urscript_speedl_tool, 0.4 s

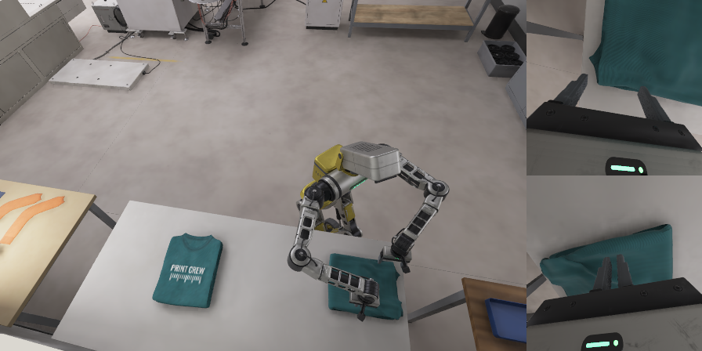R 343 1307 232, 1 100 -6, -98 2 20, 11. L 527 1303 409, 3 100 -8, -98 5 20, 90. Base. Camera 1391, -5 81 59, 100 6 0

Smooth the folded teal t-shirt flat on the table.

speedl(in_tool([0.002, 0.082, 0.022, -0.04, -0.02, -0.02]), a=5) # right
rq_move(229) # right
speedl(in_tool([0.000, 0.000, 0.000, 0.00, 0.00, 0.00]), a=5) # left
rq_move(46) # left
set_base([0.000, 0.000, 0.000])
